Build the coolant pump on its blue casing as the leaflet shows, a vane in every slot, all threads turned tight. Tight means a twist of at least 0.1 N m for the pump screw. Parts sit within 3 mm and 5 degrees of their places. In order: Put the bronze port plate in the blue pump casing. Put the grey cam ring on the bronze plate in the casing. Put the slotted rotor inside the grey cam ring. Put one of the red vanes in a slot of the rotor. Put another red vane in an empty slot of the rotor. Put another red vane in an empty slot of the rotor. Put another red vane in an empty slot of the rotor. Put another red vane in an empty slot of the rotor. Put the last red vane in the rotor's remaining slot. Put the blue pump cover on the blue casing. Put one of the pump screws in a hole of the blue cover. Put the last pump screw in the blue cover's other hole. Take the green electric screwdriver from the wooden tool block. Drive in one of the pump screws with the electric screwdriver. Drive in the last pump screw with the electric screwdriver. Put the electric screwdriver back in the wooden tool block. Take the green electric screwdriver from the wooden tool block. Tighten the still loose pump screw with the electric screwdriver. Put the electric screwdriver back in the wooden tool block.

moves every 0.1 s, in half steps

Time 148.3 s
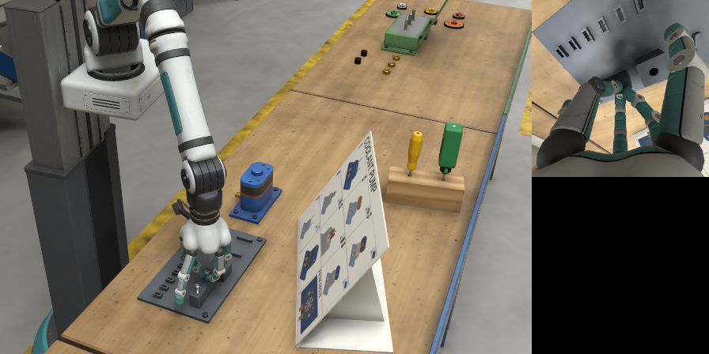C533 R476740521500600500597500475002t500492645i589471645m506508644r494508645l411471645e445603584

Ri501500500
R499492503
R499482503m498498499r502499499
R498470501
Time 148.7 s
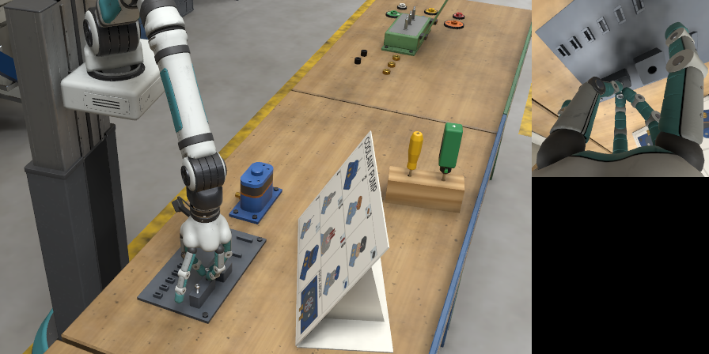C533 R477738521500600500597500475002t500492644i590471645m506508644r494509645l410471645e445602584

R498464501
R500454507
R503444517
R510440536
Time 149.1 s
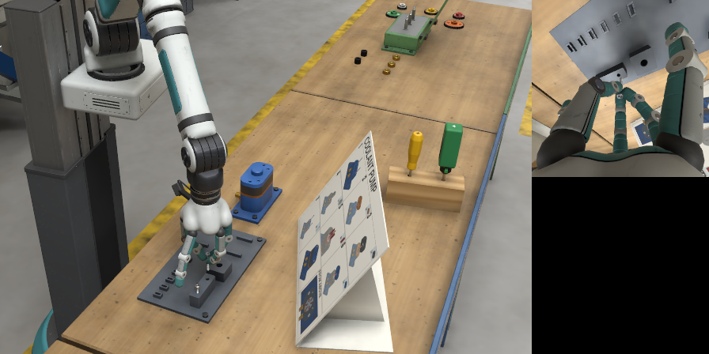C533 R477727524500600500597500475002t500492644i590471645m505507644r494509645l410471645e443596589

R519442566
R526448587
R528458595m498498499
R529468597t501503498m497497498
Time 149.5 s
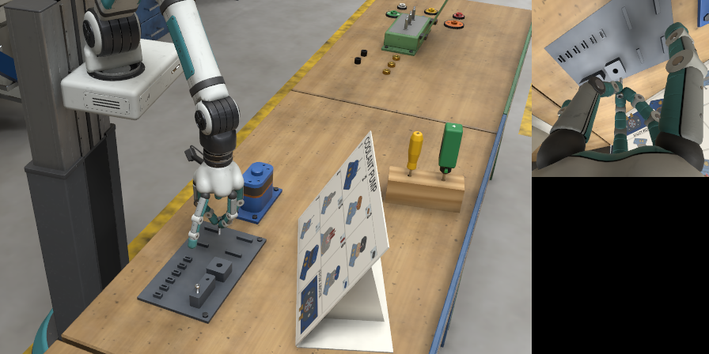C533 R483717542500600499597500475002t500492644i590471645m505507644r494509645l410471645e442585602

R531476599t501504497i499500500r503498498l501500500
R530480601t501503498r502498498
R530482601t501502499m498498498r502499499
R530486601t501503499m498497498
